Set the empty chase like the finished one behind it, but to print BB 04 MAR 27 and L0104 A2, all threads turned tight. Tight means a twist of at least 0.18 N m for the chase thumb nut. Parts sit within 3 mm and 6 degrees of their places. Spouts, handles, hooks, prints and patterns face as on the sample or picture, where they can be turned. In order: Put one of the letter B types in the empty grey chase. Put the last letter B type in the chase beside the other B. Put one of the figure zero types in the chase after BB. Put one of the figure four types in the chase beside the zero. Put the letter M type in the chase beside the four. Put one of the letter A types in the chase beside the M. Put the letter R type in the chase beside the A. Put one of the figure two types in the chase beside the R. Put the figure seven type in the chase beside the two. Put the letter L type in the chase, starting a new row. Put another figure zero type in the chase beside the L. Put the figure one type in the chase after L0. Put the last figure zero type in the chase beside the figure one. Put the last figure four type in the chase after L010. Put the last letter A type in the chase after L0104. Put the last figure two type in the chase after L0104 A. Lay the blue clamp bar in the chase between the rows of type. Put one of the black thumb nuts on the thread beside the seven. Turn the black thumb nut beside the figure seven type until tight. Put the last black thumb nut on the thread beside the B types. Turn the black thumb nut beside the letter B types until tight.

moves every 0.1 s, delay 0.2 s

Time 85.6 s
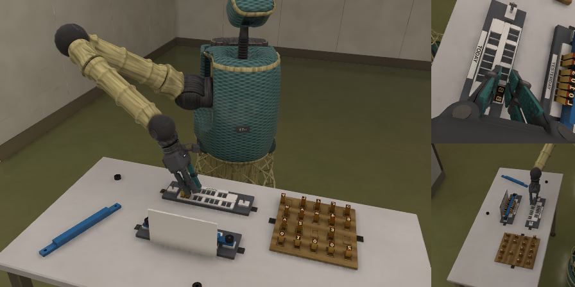C529 R485693515541591488472500404018e376589590

hold
hold
R501497500
R500491500
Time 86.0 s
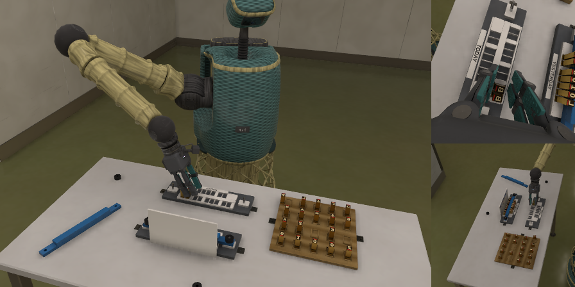C529 R485694515541591488472500404031e376589589

R501483500
R502477500500502500500
R505479497500505500500
R508486494500509500500e514480501
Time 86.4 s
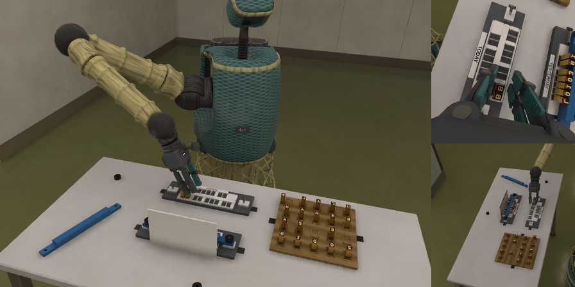C529 R485690515541591488472500404031e376588591

R513494490500514500500e526469495
R517498486500521500500e540457491
R520500483500525500500e549453487
R521499482500527500500e551458485
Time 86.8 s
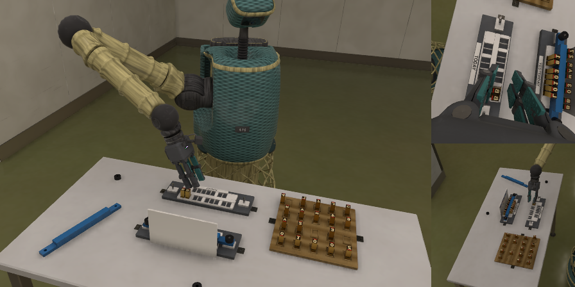C529 R488684513539591483459500409031e382580592

R521499482500527500500e551465484
R520500482500528499500e550470483
R521500483500528499500e547477481
R521500483500528500500e541485479
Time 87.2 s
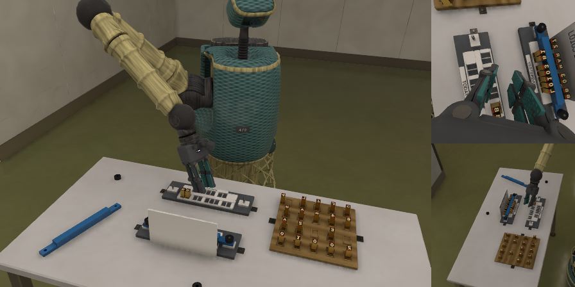C529 R497684505529591470428500431031e403562585

R521500482500530500500e536495475
R522499480499532500500e530503470
R524499480499534500500e527510464
R527499478500538499500e542505464
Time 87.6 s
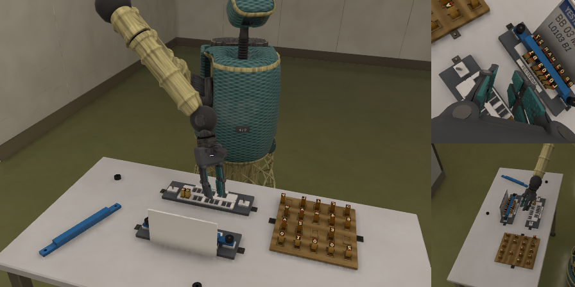C529 R506684497514591461405500467031e421556575

R529500477500542499500e564496470
R532500477500544500500
R533500478500545500500
R533500478500545500500
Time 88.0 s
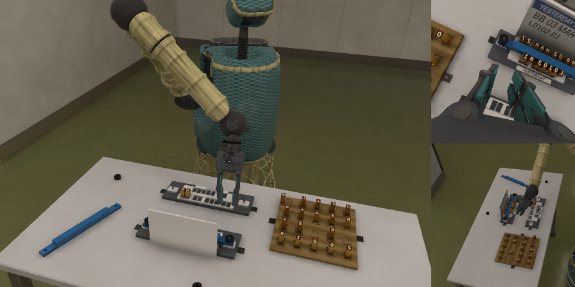C529 R516684487491591459403500523031e440557561

R532500478500545500503
R533500479500544500500
R533500481499543500500
R531500482499540500500
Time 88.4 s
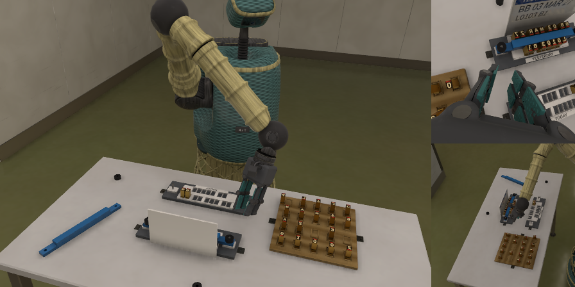C529 R531684478467591475439499579031e472559550

R528500484500535500500
R523503487500529500500
R519505490500523500500
R514505493500517500500
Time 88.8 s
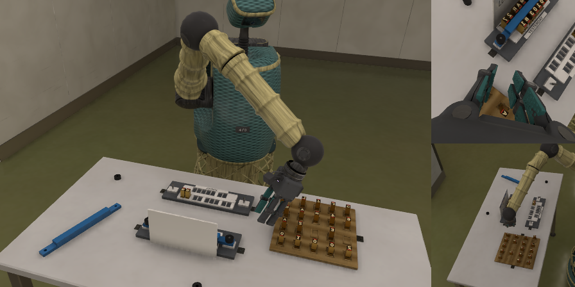C529 R544684470458591498494500600034e493569542

R510504494499512500500
R506504497499508499500
R503504498500504499500
R501503499500502500500
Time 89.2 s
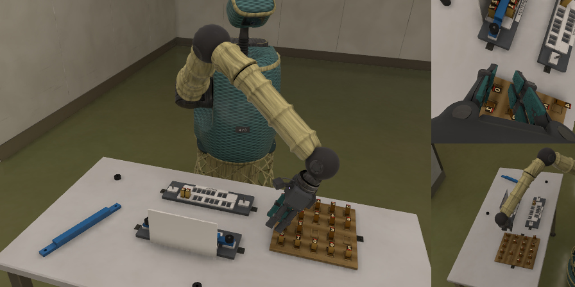C529 R551686466458590509522500598034e501576538

hold
hold
hold
hold
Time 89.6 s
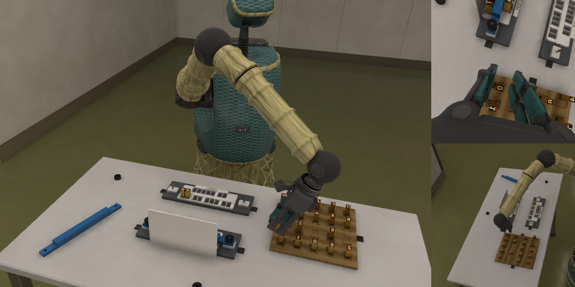C529 R552687465459591511526500596034e502577537

hold
R500500500
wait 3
R501503500
R501506499500501500500
